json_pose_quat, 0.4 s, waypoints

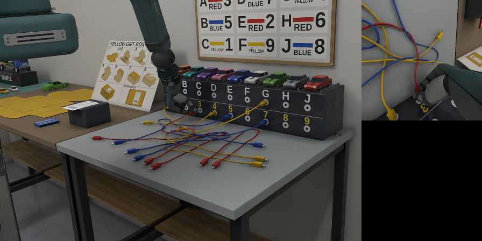R 594 314 37, 75 -20 -63, -32 72 -61, 0, tips 17 36 124, 16 58 126, 6 45 63. Base. Camera -28 -909 407, 41 87 -28, 89 -44 -7
{"arm": {"position": [0.594, 0.314, 0.037], "rotation": [0.359, -0.286, 0.856, -0.238], "gripper": 0.000, "thumb": [0.017, 0.036, 0.124], "index": [0.016, 0.058, 0.126], "middle": [0.006, 0.045, 0.063]}, "base": [0.000, 0.000, 0.000]}

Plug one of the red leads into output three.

{"arm": {"position": [0.608, 0.318, 0.035], "rotation": [0.366, -0.309, 0.844, -0.243], "thumb": [0.018, 0.049, 0.120], "index": [0.018, 0.044, 0.121]}}
